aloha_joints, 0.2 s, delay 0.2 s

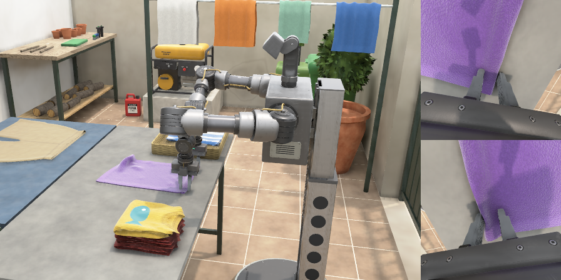R joints 95 12 -114 108 -64 -4 94, 459 -83 15, 2 5 -100, 100 0 2, 27. L joints 95 17 -115 112 -64 -6 93, 457 112 16, 4 -5 -100, -100 0 -4, 26. Torso joints 688. Base. Camera 62 1799 923, 16 -92 -37, -98 -17 1
[1.663, 0.289, -1.999, 1.946, -1.112, -0.101, 1.620, 0.23, 1.654, 0.213, -1.982, 1.878, -1.120, -0.061, 1.640, 0.25, 0.688, 0.000, 0.000, 0.000]

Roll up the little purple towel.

[1.659, 0.289, -2.000, 1.937, -1.110, -0.092, 1.611, 0.14, 1.650, 0.212, -1.983, 1.873, -1.119, -0.058, 1.636, 0.13, 0.688, 0.000, 0.000, 0.001]
